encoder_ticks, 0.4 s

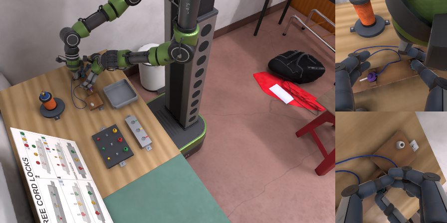R joints -2 -9 89 14 -63 124, 407 -226 35, -12 -32 -94, -59 -74 32, 0, tips 0 -3 129, 12 4 130, -12 4 131. L joints -51 -5 75 41 -19 66, 416 -141 62, 73 -22 -64, -36 -93 -10, 80, tips 0 49 145, 12 -48 146, -12 -48 146. Torso joints 799. Base. Camera 567 781 1018, -33 -45 -83, -81 58 0
2020,1948,3058,2211,1334,3454,0,0,-3,129,12,4,130,-12,4,131,1463,1995,2898,2517,1828,2795,80,0,49,145,12,-48,146,-12,-48,146,799,0,0,2048

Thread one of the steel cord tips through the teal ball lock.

1990,1952,3055,2202,1341,3487,0,0,0,127,12,2,129,-12,1,129,1462,1994,2900,2504,1825,2806,81,0,49,146,12,-48,147,-12,-48,146,799,0,0,2048
